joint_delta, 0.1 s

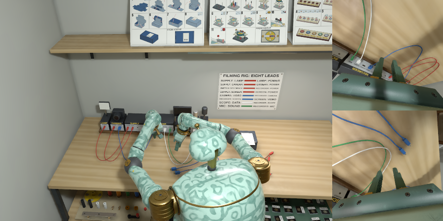R joints 95 17 -63 90 120 -123 68, 569 -25 119, 10 21 -97, -68 72 9, 30. L joints 95 12 -53 72 98 -131 92, 684 97 152, 35 -1 -94, 2 100 -1, 23. Torso joints 186. Base. Camera -605 464 1262, 77 -28 -57, -37 -93 -4

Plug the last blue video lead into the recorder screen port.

R499500501500499500499500 L500499500498499500500500 B499497510
